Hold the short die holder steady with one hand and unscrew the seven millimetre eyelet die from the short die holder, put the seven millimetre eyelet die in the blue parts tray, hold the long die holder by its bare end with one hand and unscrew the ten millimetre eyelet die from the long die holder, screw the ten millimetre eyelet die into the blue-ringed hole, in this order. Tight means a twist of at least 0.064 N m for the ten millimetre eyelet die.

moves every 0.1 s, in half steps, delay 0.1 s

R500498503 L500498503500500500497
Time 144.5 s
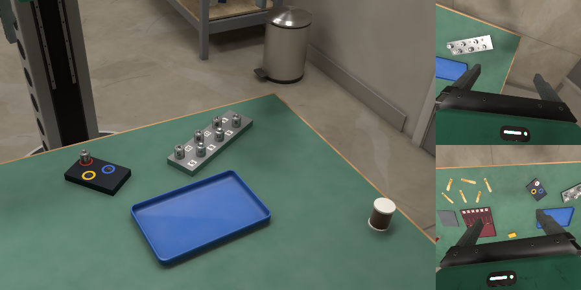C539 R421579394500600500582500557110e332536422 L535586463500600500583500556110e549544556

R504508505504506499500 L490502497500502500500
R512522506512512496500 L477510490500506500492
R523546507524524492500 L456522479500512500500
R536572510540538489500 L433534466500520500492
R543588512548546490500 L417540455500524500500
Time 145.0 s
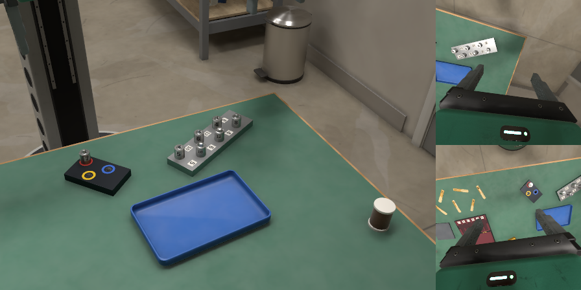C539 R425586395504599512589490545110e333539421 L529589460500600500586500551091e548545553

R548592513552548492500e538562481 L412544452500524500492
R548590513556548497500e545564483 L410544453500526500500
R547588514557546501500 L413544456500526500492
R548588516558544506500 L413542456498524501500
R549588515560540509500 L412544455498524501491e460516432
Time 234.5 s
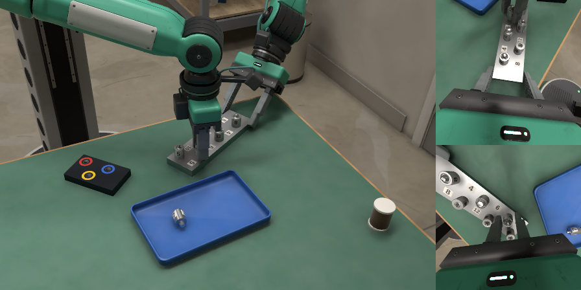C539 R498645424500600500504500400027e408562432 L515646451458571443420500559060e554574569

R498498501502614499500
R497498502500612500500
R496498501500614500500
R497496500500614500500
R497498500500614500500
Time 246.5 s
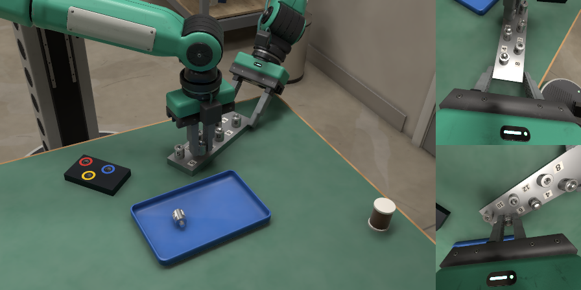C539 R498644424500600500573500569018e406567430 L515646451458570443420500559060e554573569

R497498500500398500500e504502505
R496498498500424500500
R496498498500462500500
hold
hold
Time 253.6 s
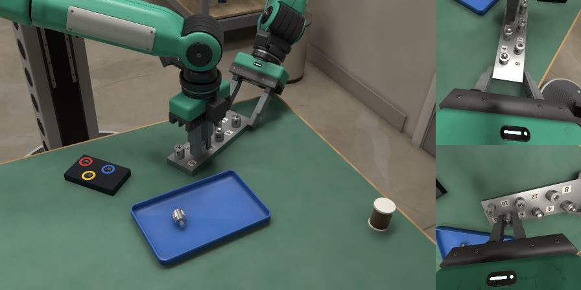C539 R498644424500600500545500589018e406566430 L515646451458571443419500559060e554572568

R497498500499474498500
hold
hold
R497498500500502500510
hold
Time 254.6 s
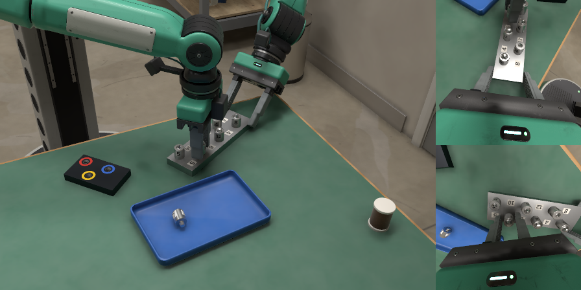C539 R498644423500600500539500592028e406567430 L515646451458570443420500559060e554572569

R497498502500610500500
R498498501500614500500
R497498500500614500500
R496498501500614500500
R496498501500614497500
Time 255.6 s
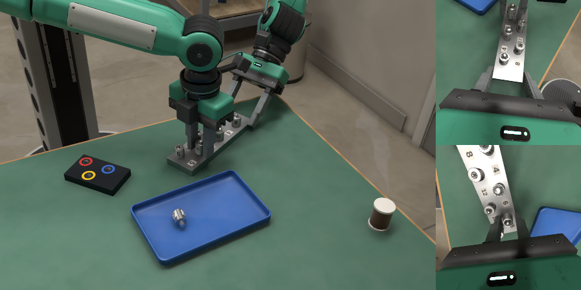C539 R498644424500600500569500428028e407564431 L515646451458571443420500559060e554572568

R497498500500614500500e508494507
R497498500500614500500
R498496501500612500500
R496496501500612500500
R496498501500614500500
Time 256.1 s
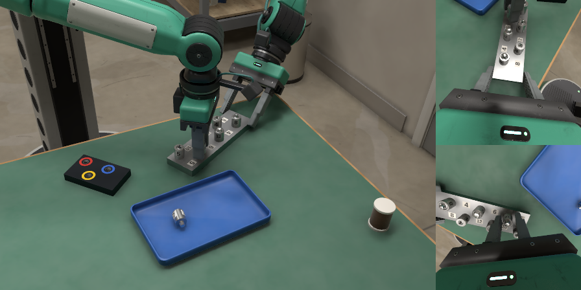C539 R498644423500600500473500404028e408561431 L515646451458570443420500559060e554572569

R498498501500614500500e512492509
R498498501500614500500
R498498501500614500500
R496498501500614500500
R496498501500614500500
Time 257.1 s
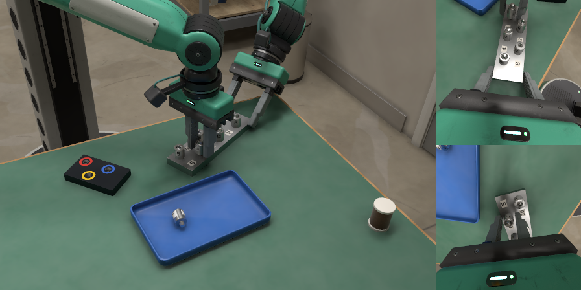C539 R498644424500600500437500578028e411553434 L515646451458571443420500559060e554572569

R497498500
hold
R496498501500500500472
hold
hold
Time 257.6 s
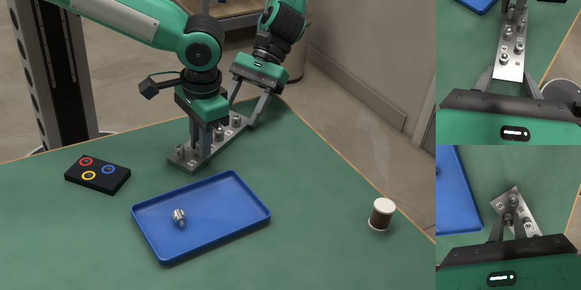C539 R498644424500600500446500584018e411553435 L515646451458571443419500559060e554572569

hold
R497498500500492500500
R497498500500452500500
R497498500499410498500
R497498500499392498500
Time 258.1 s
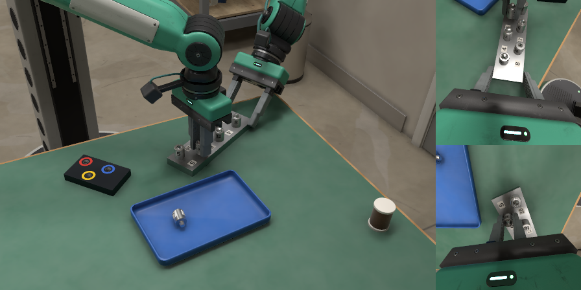C539 R498644424500600500428500569018e411554434 L515646451458571443419500559060e554572569

R497498500500388500500
R497498500500386500500
R497498500500386500500
R497498500500388500500
R497498500500386500500
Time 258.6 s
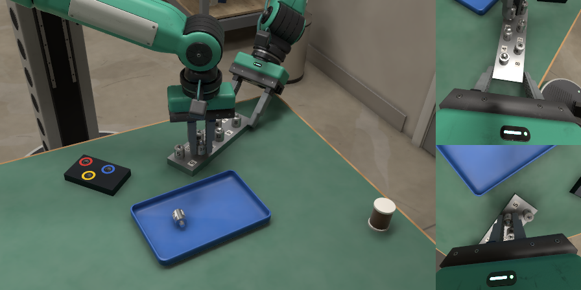C539 R498644424500600500404500473018e409558433 L515646451458571443419500559060e554572569

R496498501500386500500
R496498501499386498500e502512499
R496498501500386500500
R494498499500386500500
R496498498499388498500
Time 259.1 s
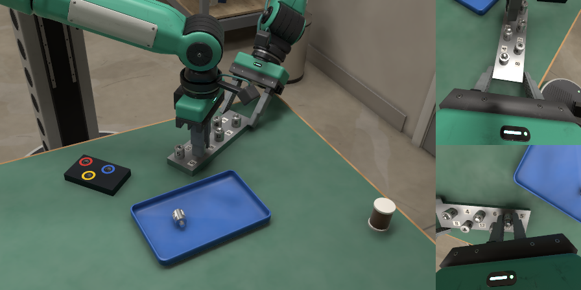C539 R498644424500600500485500401018e408561431 L515646451458571443420500559060e554572569

R496498498500386500500
R496498498500386500500
R496498498499386498500 L498498501
R496498498499388498500
R496498498500386500500e504508502
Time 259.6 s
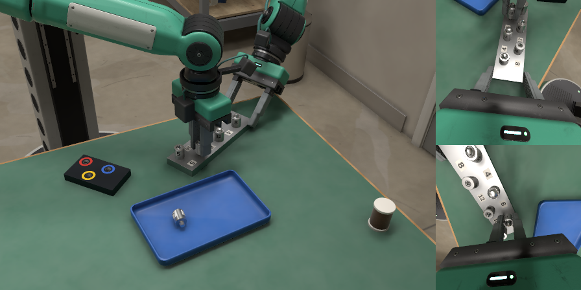C539 R498644424500600500578500438018e407564431 L515646451458570443420500559060e554573569

R496498498500386500500
R496498498499386498500
R496498498499388498500
R496498498500386500500
R496498498500386500500
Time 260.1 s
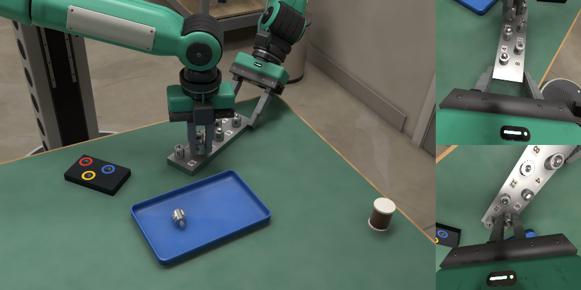C539 R498643424500600500596500526018e406565431 L515646451458570443420500560060e554572568

R496498498499386498500
R496498498499386498500
R496498498500394500500
R496498498499432498500
L497498502
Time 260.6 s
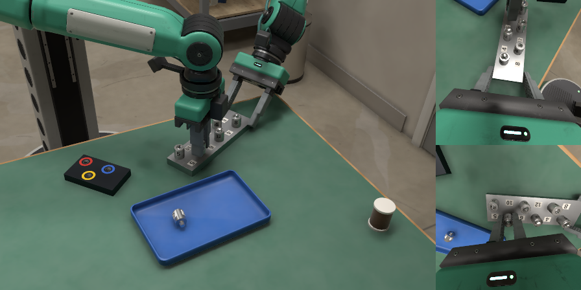C539 R498643424500600500531500595018e406568430 L515646451458570443420500560060e554573569

hold
hold
R497498500500500500510
R497498500500500500509
hold
hold
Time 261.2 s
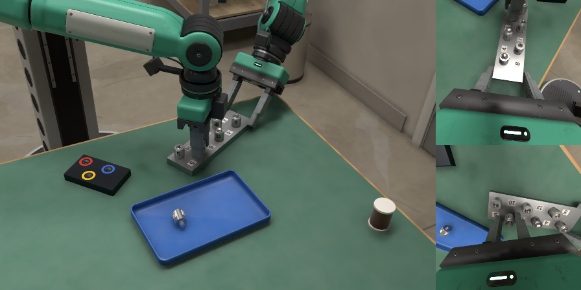C539 R498643423500600500526500597027e406568430 L515646451458570443420500559060e554572569

R498498501500526500500e509496505
R498498501500570500500
R497496502500602500500
R496496501500612500500
R497498500500614500500
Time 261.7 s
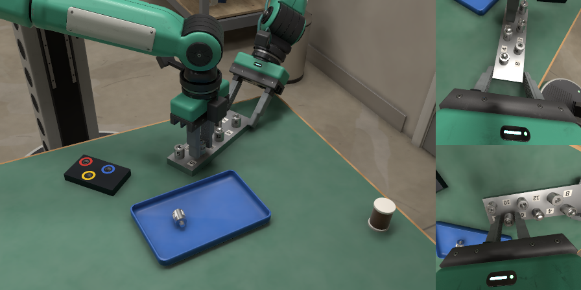C539 R498643424500600500572500570027e406566430 L515646451458570443420500559060e554573569

R498498501500614500500
R497498502500614500500
R496498501499614498500
R497498500499614498500e506494505
R497498500500614500500
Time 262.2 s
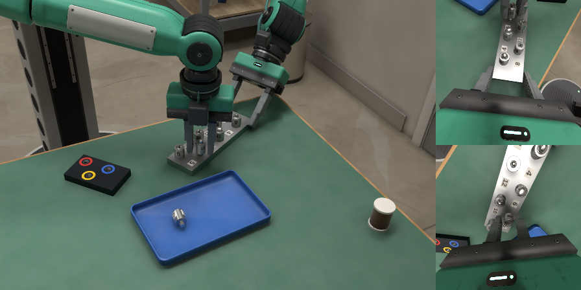C539 R498644424500600500596500473027e407564431 L515646451458570443420500559060e554573569

R498498501502614499500
R497498502502614499500
R497496500500614500500
R497498500500614500500e511492507
R497498502500614500500
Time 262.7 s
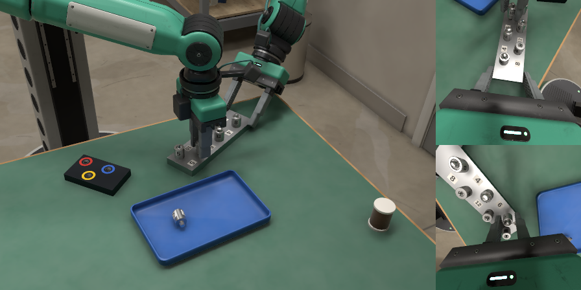C539 R498643423500600500534500406027e407563431 L515646451458570443420500559060e554572569

R497496502500612500500
R498496501500614500500
R497498500500614500500
R496498501500614500500
R497498502500614500500
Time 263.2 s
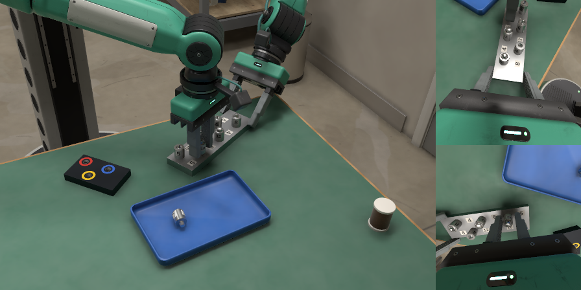C539 R498643423500600500428500431027e408559432 L515646451458570443420500559060e554573569

R498498501500612500500e510488510
R498498501500614500500
R497496500500614500500
R496498501500614500500
R497496500500608500500
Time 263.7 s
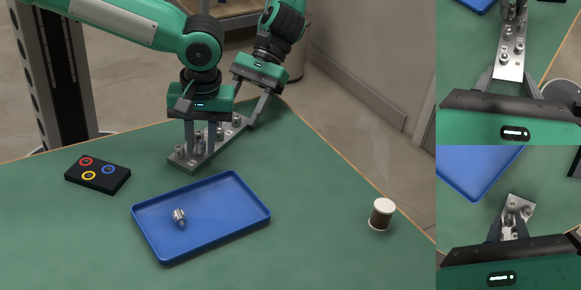C539 R498644424500600500402500518027e410556433 L515646451458570443420500559060e554573569

R497498502500602500500
R498498501500576500500
R497498502500536500500
R497496500
hold
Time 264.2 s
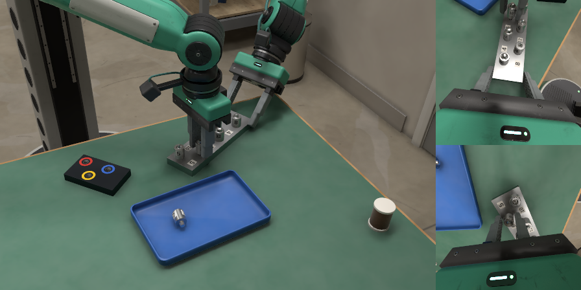C539 R498643424500600500440500580027e411554434 L515646452458570443420500559060e554573569

R497498500500500500473
hold
hold
hold
R497498500499474498500
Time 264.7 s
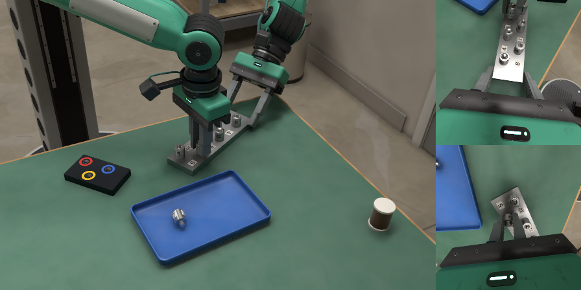C539 R498643424500600500440500580018e411554434 L515646451458571443419500559060e554573569

R497498500499430498500
R497498500500398500500
R497498500500388500500
R497498500499388498500
R497498500499388498500
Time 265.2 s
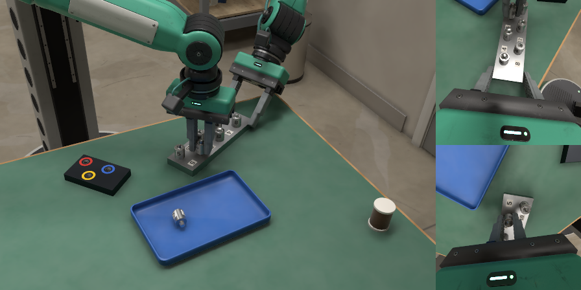C539 R498643424500600500400500507018e409557433 L515646451458571443419500559060e554573569

R496498501500386500500e500512500
R496498501500386500500
R496498501500386500500
R494498499500386500500
R494498499500386500500
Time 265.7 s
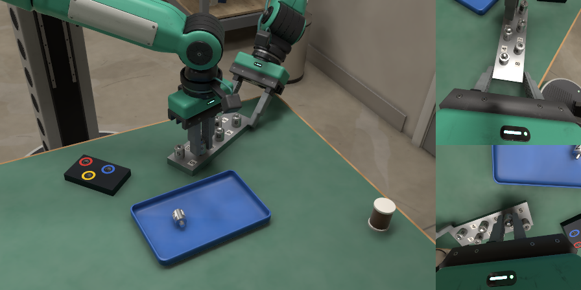C539 R498643424500600500444500417018e408560432 L515646451458571443420500559060e554573569

R494498499500386500500
R494498499500386500500
R494498499500386500500
R494498499500388500500
R495498496500386500500e501510502
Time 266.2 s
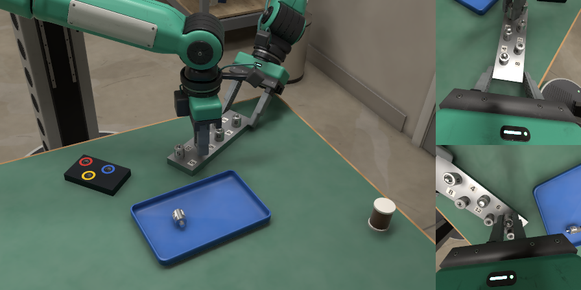C539 R498643424500600500543500410018e407563431 L515646451458571443420500560060e554573569

R495498496499386498500 Le499506496
R495500496499386498500e503512500
R495498496500388500500
R495500496500388500500
R496500498497386500500
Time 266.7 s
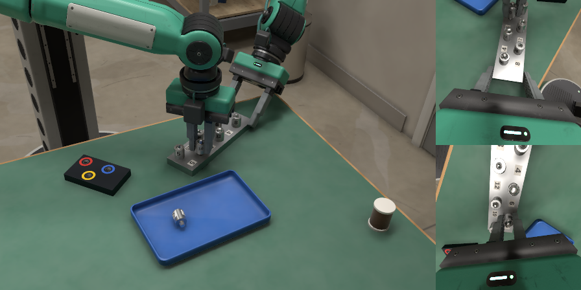C539 R498643424500600501600500492018e407565431 L515646451458571443420500559060e554573569

R496498498497386500500
R496498498498386501500
R496496498500386500500
R496494498500390500500e505500504
R496494498500398500500 Le499510498
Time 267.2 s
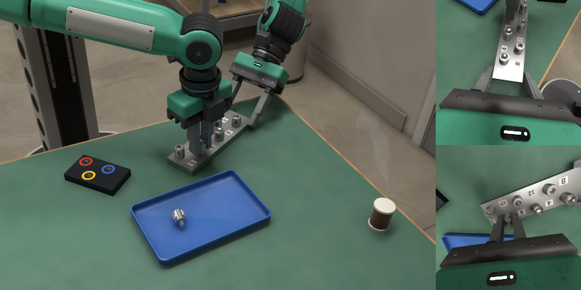C539 R498643424500600501565499576018e406567430 L515646451458571443419500559060e554572569

R498494497497424500500
R498496501499462498500
hold
R497498502
hold
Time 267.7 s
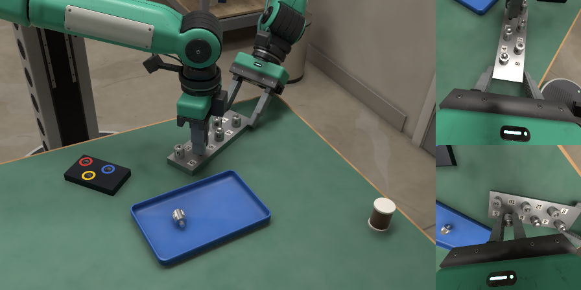C539 R498642424501600500526500597018e406566430 L515646451458570443420500559060e554573569

hold
hold
R498498501
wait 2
R498496501
hold
L497498500500500500515
hold
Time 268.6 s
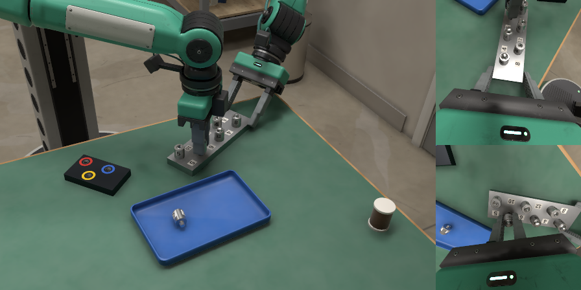C539 R498642424501600500526500597018e406566430 L515646451458571443420500559060e554573569

hold
R496498501
R496496501
R496482501
R496466501500502500500 L497494502
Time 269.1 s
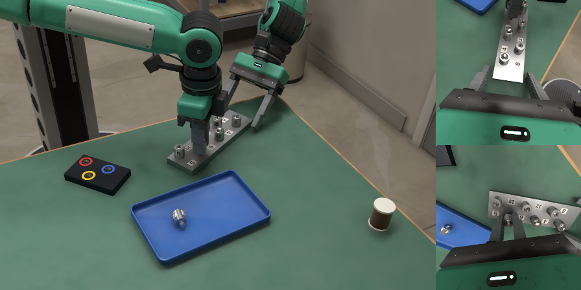C539 R498642424501600500526500597018e406566430 L515646451458571443420500559075e554573569

R490448500500512500500 L498482504
R479440496500526500500 L498466504
R460452491500554500500 L490450500
R443472486501578502500 L478442492498498501507
R435490482501590502500 L452454474492494503500
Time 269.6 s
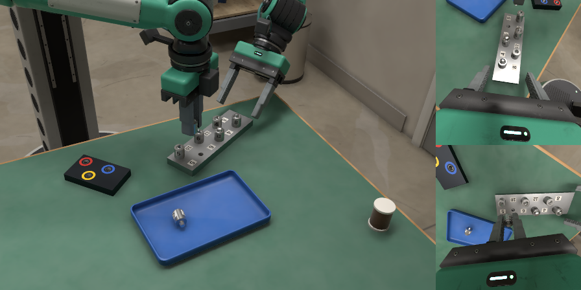C539 R491630422500600500560500580018e398558426 L514637451458570442419500559076e555568570

R435496482500594500500e449486477 L427474458488490504511
R436500484500594500500e448486479 L411488450488490507500e488472429
R436500484502590499500e450488481 L409490449488490507506e479452415
R446500486502578499500e455490484 L423492456488490504500e472446415
R454500490500564500500 L433492466491494505500e477480434
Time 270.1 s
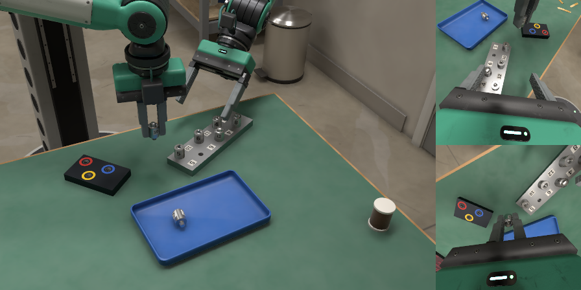C539 R475630417500600500599500512018e383554420 L493633439460561432414502551093e550557553

R458500492500558500500 L437496471492494506505e490544467
R454500490500568500500e463496491 L430498466491492505500e491604479
R446504486501582502500e457490490 L418496457488492507506
R442512484500586500500 L411488448485490507500
R438532485500584500500 L405494447485490507505
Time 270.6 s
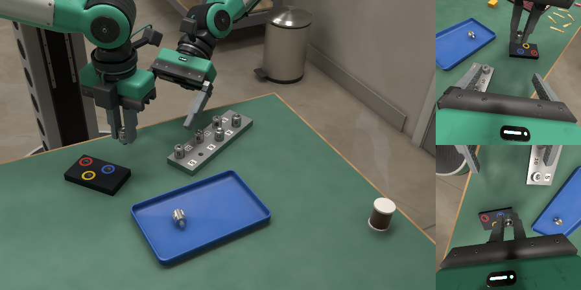C539 R462632414500600500585500447018e371551418 L473632428462552424411501546104e546581545

R457536490500560500500 L410496446486490508500e448612452
R482536496500528500500 L417502448486492508500e441596450
R497526502 L436512461489494506500e448576462
L464522477e464550477
R501496502500500500500 L487518490e483524491
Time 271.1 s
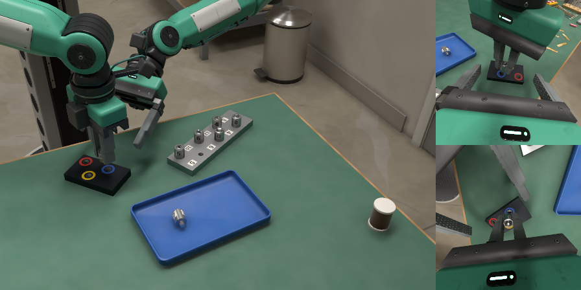C539 R456640412500600500567500426018e367554417 L455634417464543417408500540109e533603535

L496508498497500500500e494508495
Le499500498
R500498503
hold
hold
hold
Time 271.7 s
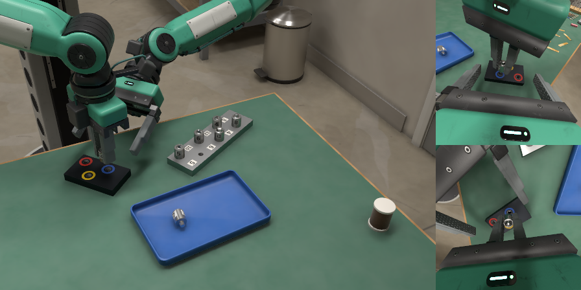C539 R456639412500600500567500426018e367554417 L455635416464542417408500540109e533604535

L502498506
R501498502
hold
R500498503 L500498503
hold
L498500501
R500502503500496500500 L498508497
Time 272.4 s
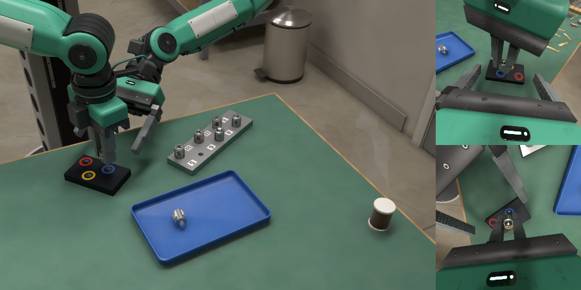C539 R457640413500600500567500426018e368554417 L455635417464542417408500540109e533605536

R501508502500494500500 L498520494
R500512500500492500500 L497528492500498500500
R500510500500490500500 L497532490
R501506502 L494532489e484532492
R500500503 L495526491e484536495
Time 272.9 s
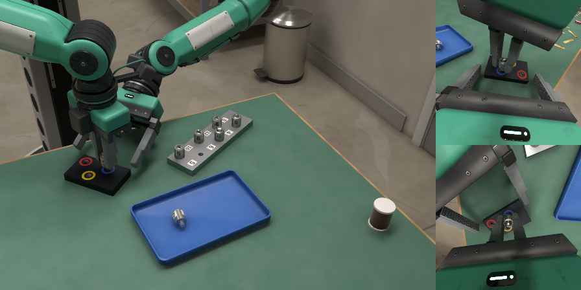C539 R457642412500600500572500431018e368556417 L454643414465542417408500539109e529611535

L498516497e487526500
L500504500e493510501
R500498503 Le498500497
L498502501
hold
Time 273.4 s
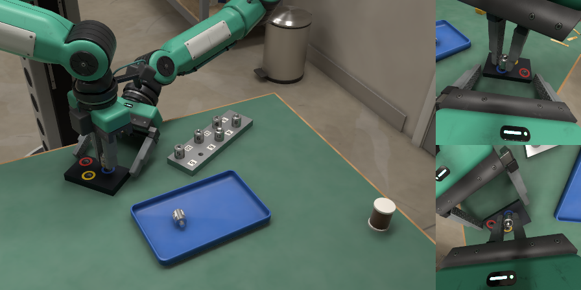C539 R457642412500600500572500431018e368557417 L454645413465542417408500539109e528614535

L500498503500500500460
L500498503500500500460
L500498503500500500460
L500498503500500500490
L500498503500500500490
L500498503500500500490
hold
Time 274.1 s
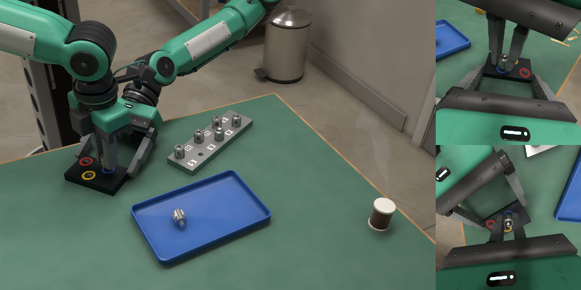C539 R457642412500600500572500431018e368557417 L454645413465543417408500539100e528614535

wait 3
R500500503499506498500
R500502503499510498500
R500502503500508500500
R500502503501512502500
R500502503500548500500
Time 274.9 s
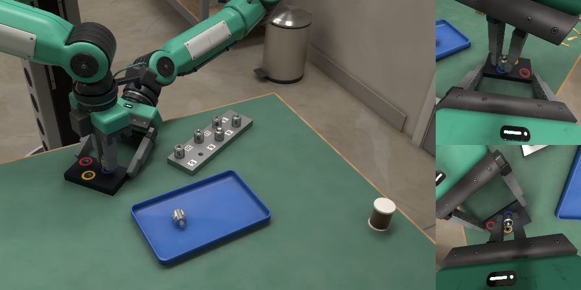C539 R457643412500600500568500427018e368557417 L454645413465543417408500539100e528614535

R498502501500588500500
R498502501500608500500e510492503
R498502501500614500500
R498502501500614500500
R498502501500616500500
